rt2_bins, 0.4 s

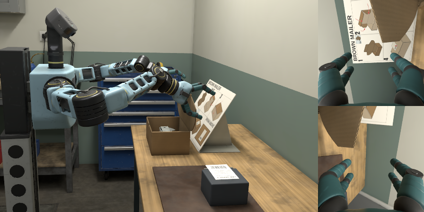R 602 -290 259, 89 5 -46, 46 2 89, 85, tips 19 -51 131, 19 50 131, -19 50 131, -19 -51 131. L 652 214 247, 85 -24 -46, -45 12 -89, 84, tips 19 50 131, 19 -50 131, -19 -50 132, -19 51 131. Base. Camera 145 -1464 538, 23 95 -23, 97 -23 3

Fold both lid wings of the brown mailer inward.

0 143 129 122 127 130 122 60 128 128 128 128 128 128 128 128 128 128 128 128 143 124 126 129 130 134 62 128 128 128 128 128 128 128 128 128 128 128 128 128 128 128
